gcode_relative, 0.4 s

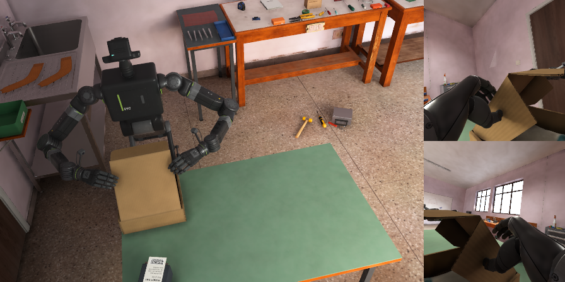R 502 -122 233, 11 83 -55, 64 36 67, 61, tips 15 9 124, 21 85 126, 4 85 126, -13 85 122, -28 87 109. L 493 154 231, 15 -83 -54, -66 33 -68, 31, tips 14 -25 124, 21 -72 125, 4 -70 125, -12 -65 122, -28 -67 109. Base. Camera 1712 236 1499, -73 7 -68, 17 98 -8

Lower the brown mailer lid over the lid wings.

T1 G91 G1 X-13.6 Y-0.7 Z-15.6 A0.3 B-6.4 C0.0 S56.8
T2 G91 G1 X-12.8 Y0.5 Z-16.7 A0.3 B-6.2 C0.1 S31.5
T2 M100 (thumb) 0.1 0.8 0.9
